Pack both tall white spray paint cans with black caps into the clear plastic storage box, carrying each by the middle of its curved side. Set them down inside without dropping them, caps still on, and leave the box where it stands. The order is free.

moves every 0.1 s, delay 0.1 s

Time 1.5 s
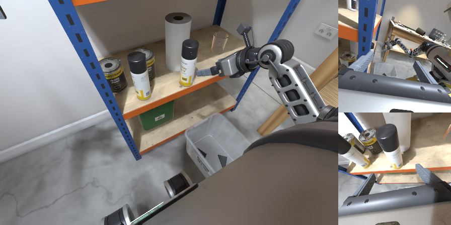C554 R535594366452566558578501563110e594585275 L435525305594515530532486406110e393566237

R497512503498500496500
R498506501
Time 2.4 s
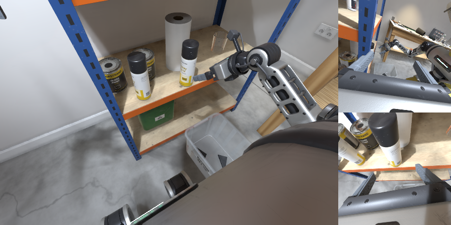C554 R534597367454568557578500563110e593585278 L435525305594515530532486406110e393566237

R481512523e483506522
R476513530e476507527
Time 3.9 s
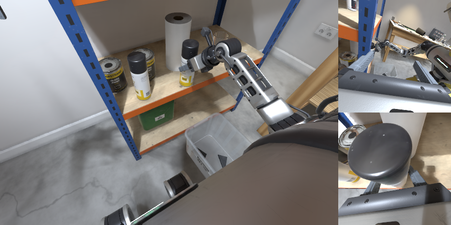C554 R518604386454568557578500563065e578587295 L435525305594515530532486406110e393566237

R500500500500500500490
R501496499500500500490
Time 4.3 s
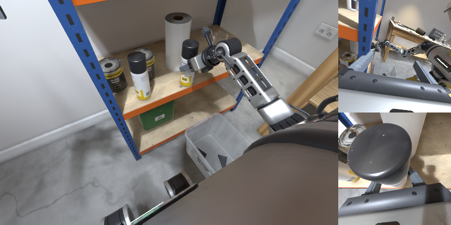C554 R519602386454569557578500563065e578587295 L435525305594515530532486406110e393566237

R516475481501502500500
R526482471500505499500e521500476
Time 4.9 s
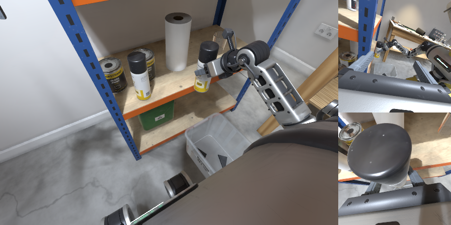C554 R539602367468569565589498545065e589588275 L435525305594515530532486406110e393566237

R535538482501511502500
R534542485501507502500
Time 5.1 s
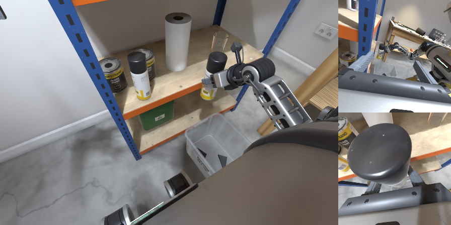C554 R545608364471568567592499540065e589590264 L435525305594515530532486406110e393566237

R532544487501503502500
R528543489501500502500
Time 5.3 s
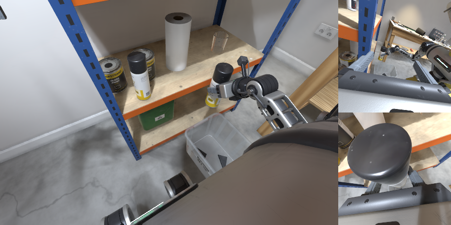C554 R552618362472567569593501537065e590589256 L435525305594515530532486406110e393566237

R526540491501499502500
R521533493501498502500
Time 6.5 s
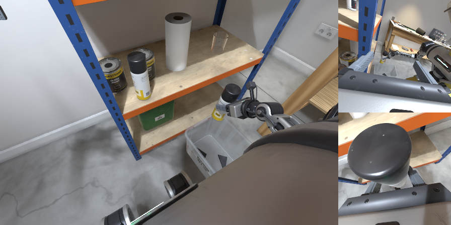C554 R562638359467565568591503541065e595587252 L435528305594515530532486406110e393569237

R500522500e500521500 L500523499e500523499
R500525500e499522500 L500527499e501524498
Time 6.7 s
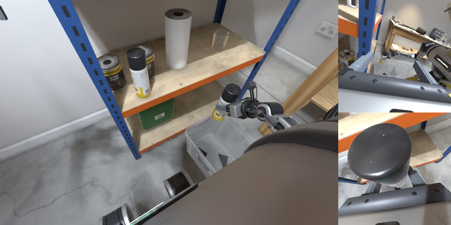C554 R564636360467565568591503541065e598587254 L437527306594515531533486407110e395569237

R500522500e499521500 L499524500e500523498
R500519500e500520499 L499521500e500520500
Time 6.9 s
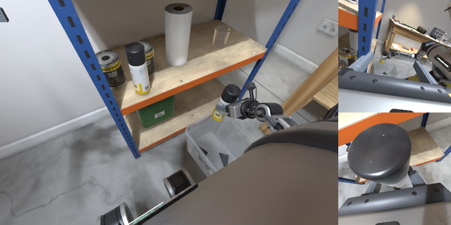C554 R564636361467566568591503541065e598585255 L438526307594515531533486407110e396568238

R500518500e500520499 L500520500e500520500
R500519500e500520499 L500520500e500520500
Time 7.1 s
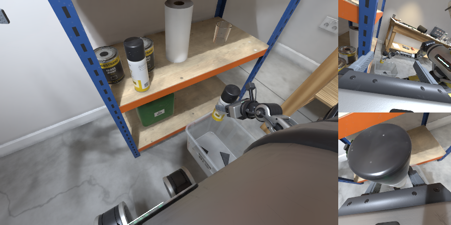C554 R563639357467565568591503541065e596587251 L436529304594515530532486406110e394569235

R500518500e501520499 L500519500e500519501
R501519500e501520499 L500519500e500520500
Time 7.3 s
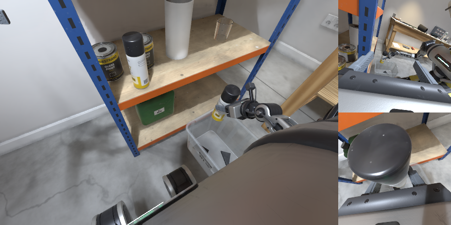C554 R560638359467565568591503541065e594588253 L433528305594515531533486406110e392570236

R501520499e501520499 L500521500e500521500
R500519500e501520499 L500521500e500521500
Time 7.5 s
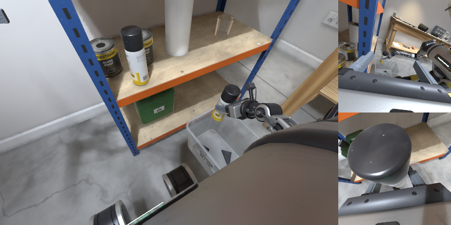C554 R566634361468565568592503540065e598584254 L438525308594515530532486406110e396566239

R500519500e500521499 L500521499e500521500
R500518500e500521499 L500519499e500520500
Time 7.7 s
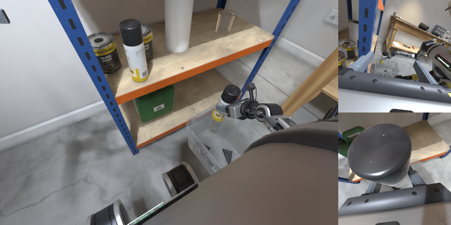C555 R561638357468565568591503540065e594588251 L434529305594515530532486406110e392570236

R500515500e501520499 L500516500e499518502
R500509500e502515499 L500510500e499513503
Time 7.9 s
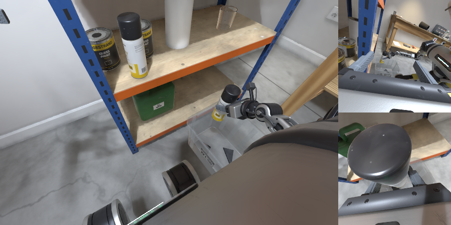C554 R563636358468565568592503540065e596586251 L436527305594515530532486406110e394568237

hold
hold
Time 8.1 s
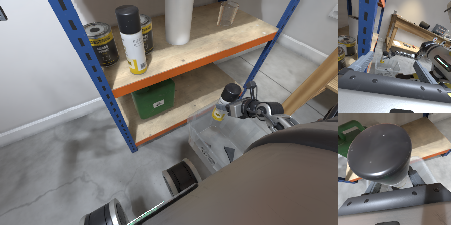C554 R564634360468565568592503540065e597584253 L437524307594515530532486406110e394566240

hold
hold
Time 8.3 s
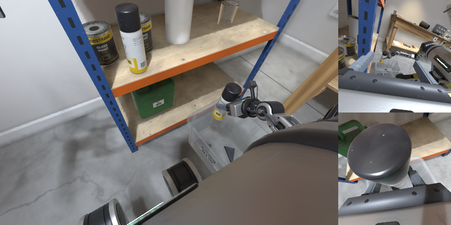C554 R564633360468565568592503540065e597583253 L437523307594515530532486406110e394564240

hold
R502509501
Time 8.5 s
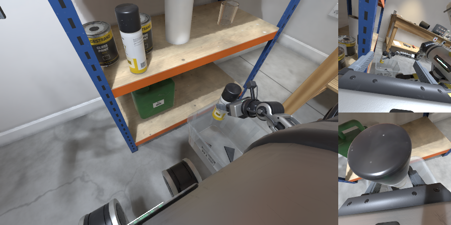C554 R564633360468565568592503540065e597583253 L437523307594515530532486406110e394565239

R505520503
R507531505
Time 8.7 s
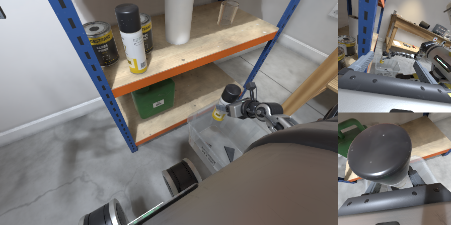C554 R565639361467565568591503540065e597583255 L437523307594515530532486406110e394565240

R509539507500502500500
R509547506500504499500
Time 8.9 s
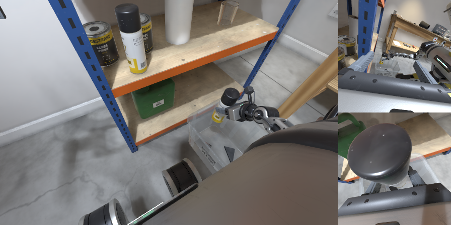C554 R567646362468565569592503539065e596584258 L437523307594515530532486406110e394565239

R508551505500506499500
R507553503500509499500
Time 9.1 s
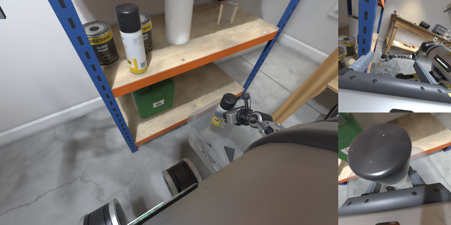C554 R568657364472565570593503535065e593587262 L437523307594515530532486406110e394565239

R505552501499512498500
R502552498498515498500
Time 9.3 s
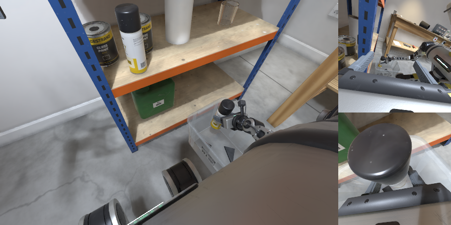C554 R570668364479566572596501527065e587591265 L437523307594515530532486406110e394565239

R498551496499516499500
R495547493499515500500
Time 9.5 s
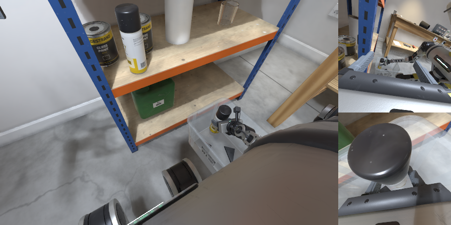C554 R569680364488567573599501515065e579595269 L437523307594515530532486406110e394565239

R495541493498514499500
R497530495498510499500
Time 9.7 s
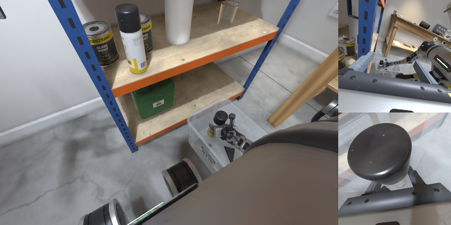C554 R568689362496568574600500505065e573596275 L437523307594515530532486406110e394565239

R498521497499505500500
R501514499
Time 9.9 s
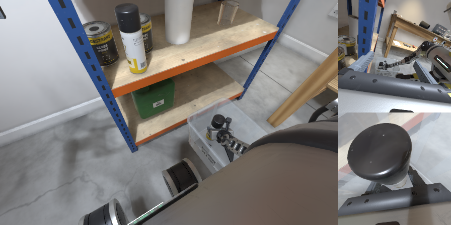C554 R568694361500568573600500500065e570596281 L437523307594515530532486406110e394565239

R501509500
R501504501
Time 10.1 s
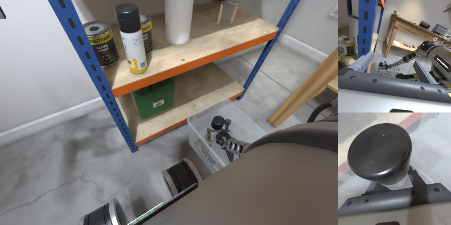C554 R568696361500568573600500500065e568595285 L437523307594515530532486406110e394565239

hold
hold
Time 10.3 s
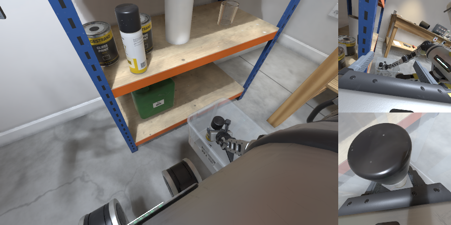C554 R568696362500568573600500500065e567595286 L437523307594515530532486406110e394565239

hold
R500502499500500500527
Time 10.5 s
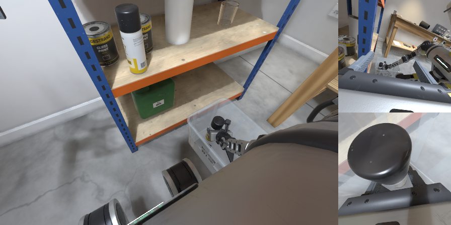C554 R568696362500568573600500500067e567595286 L437523307594515530532486406110e394565239

hold
R499500500
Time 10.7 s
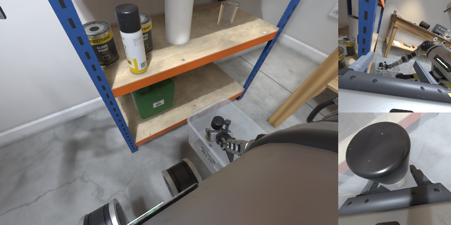C554 R568696362500568573600500500092e566595287 L437523307594515530532486406110e394565240

hold
R500497497499499500500
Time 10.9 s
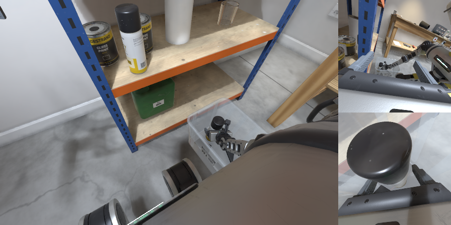C554 R568696362500568573600500500092e567595287 L437523307594515530532486406110e394565239

R499490495500497500500
R500480492500493500500
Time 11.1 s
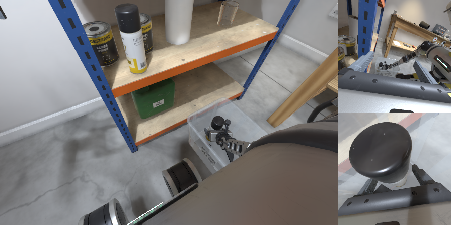C554 R568694361498568573600500502092e571596282 L437523307594515530532486406110e394565239

R501469490500489500500
R503460488501486500500
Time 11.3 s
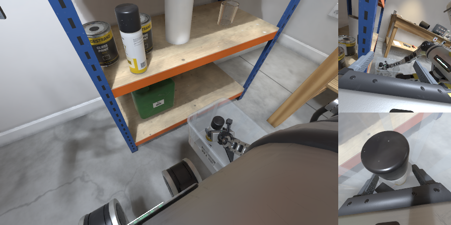C554 R568688358493569572600501510092e576596272 L437523307594515530532486406110e394565239

R505453485502483500500
R502451483502481500500
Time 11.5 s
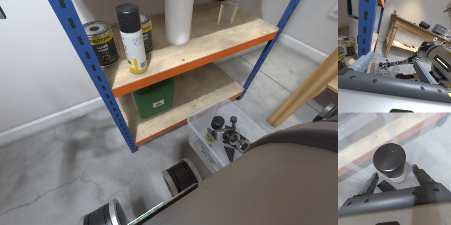C554 R570675354482568571597500525092e582594261 L437523307594515530532486406110e394565240

R496453481502481500500e550466482
R487456479502481501500e538469482
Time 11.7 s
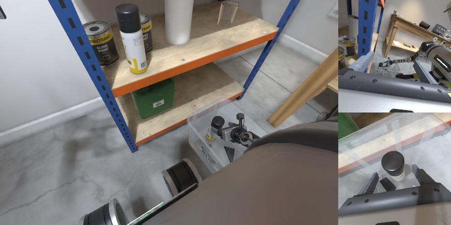C554 R570668351474567570594499535092e593587257 L437523307594515530532486406110e394565240

R480456478502481502500e529472482
R474456480503482502500
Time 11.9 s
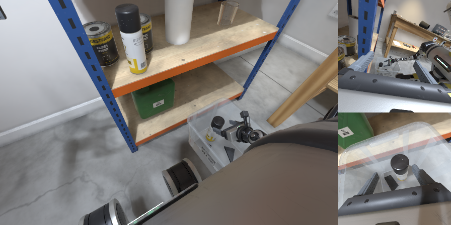C554 R565656346462565566586499551092e599581253 L437523307594515530532486406110e394565239

R469456483503483502500
R465456488502486502500
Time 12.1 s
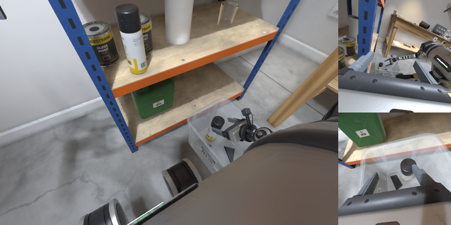C554 R560649343455564563581499558092e604575251 L437523307594515530532486406110e394565239

R464456494502488501500
R465456500501490500500
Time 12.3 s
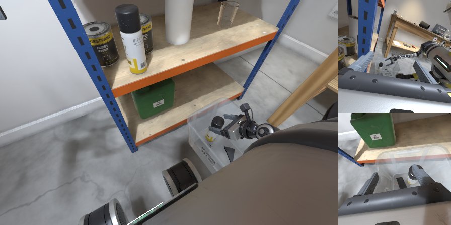C554 R550637342448562559574498567092e606572250 L437523307594515530532486406110e394565239

R467456504501491500500
R469456508501493499500
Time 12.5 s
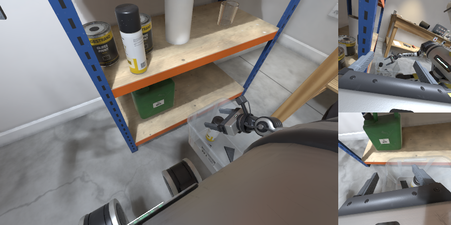C554 R543627343445562556570497571092e606573250 L437523307594515530532486406110e394565239

R471456510500494499500
R472455512500494499500
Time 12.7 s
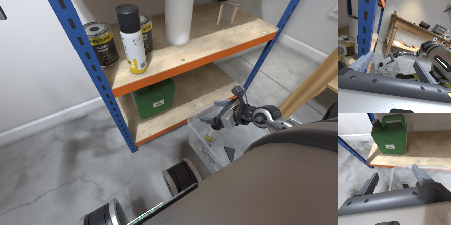C554 R539620345444563554568497573092e605574253 L437523307594515530532486406110e394565239

R472455513500495498500
R471455513500496498500
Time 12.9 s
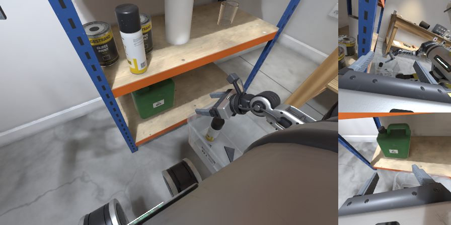C554 R531608348443564552564495577092e605575260 L437523307594515530532486406110e394565239

R471456512499496499500
R471456511499496499500
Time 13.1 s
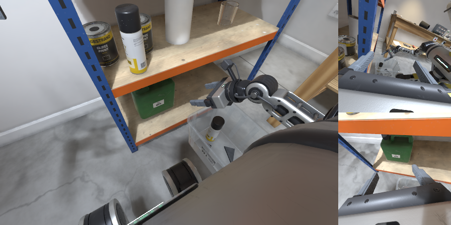C554 R525598351442565549562496578092e604576268 L437523307594515530532486406110e394565239

R470456510499496499500
R468456508499497499500
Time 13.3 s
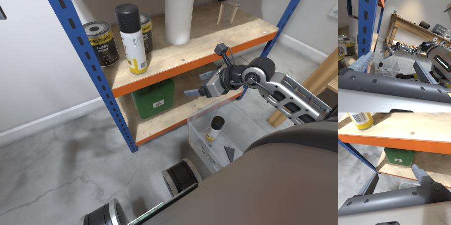C554 R518588353442566547560495580092e603575279 L437523307594515530532486406110e394565239

R467457506499497499500
R467457504498497499500
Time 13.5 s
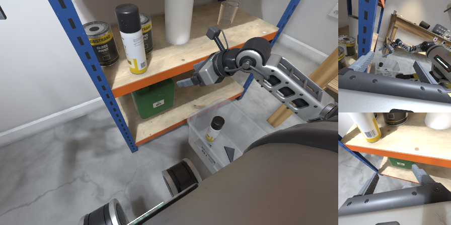C554 R511579354441567545558496581092e600573291 L437523307594515530532486406110e394565239

R466458503498498500500
R466460500498498501500
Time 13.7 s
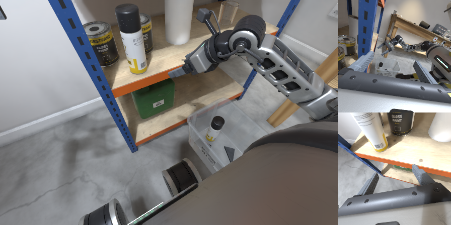C554 R505573354441568544557497582092e595570302 L437523307594515530532486406110e394565239

R466464497498498501500
R472471497498499501500
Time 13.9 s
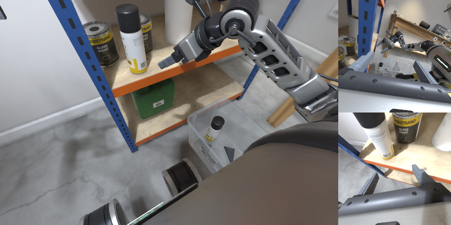C554 R498565354440568542556498583092e587568311 L437523307594515530532486406110e394565239

R480479497
R488488497
